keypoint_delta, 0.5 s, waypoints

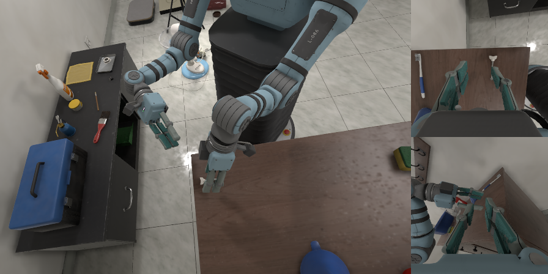R -165 526 282, 55 16 -82, -58 78 -23, 24. L -58 567 176, -28 93 -25, -12 23 97, 50. Camera 661, -11 88 47, 99 13 0

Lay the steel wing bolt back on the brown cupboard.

R500500500 L523484515477490477481479481
